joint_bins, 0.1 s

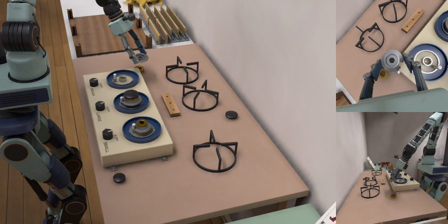R joints -74 38 -44 118 -8 23 81, 480 180 128, 41 -28 -87, -58 -81 -1, 71. Torso joints 398. Base. Camera 181 -1383 966, 22 78 -59, 96 -26 0

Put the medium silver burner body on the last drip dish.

118 123 118 140 129 131 138 115 128 128 128 128
